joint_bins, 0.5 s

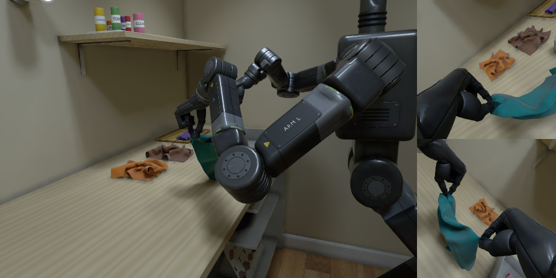R joints 73 42 -63 133 49 -85 64, 414 -70 1024, 11 15 -98, 93 33 15, 0, tips 15 38 125, 17 52 126, 7 45 63, -10 43 56, -22 42 51. L joints 47 27 -34 121 35 -98 43, 472 106 985, 5 -14 -99, -98 17 -7, 0, tips 15 -37 124, 17 -51 125, 6 -45 63, -10 -43 56, -22 -42 51. Torso joints 295. Base. Camera 84 926 1191, 37 -90 -24, -93 -38 -2

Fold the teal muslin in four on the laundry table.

148 81 115 137 99 69 183 0 128 128 128 128 128 128 128 128 128 128 128 128 128 128 128 142 139 137 148 108 94 165 0 128 128 128 128 128 128 128 128 128 128 128 128 128 128 128 128 128 128 128
